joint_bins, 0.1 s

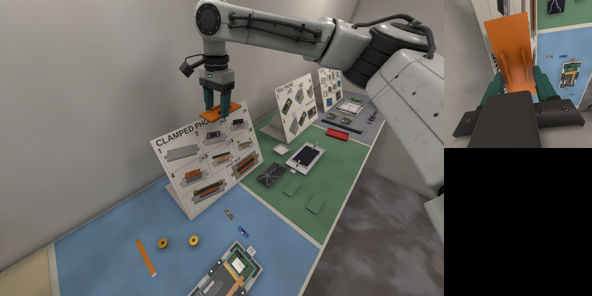R joints 62 100 -79 102 102 -98 128, 844 -167 311, 0 0 -100, -100 -5 0, 57. Torso joints 412. Base. Head -44 40. Camera 503 136 540, 55 -53 -65, -69 -72 0

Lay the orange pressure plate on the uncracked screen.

135 127 128 122 126 127 116 128 128 128 128 128 128 128
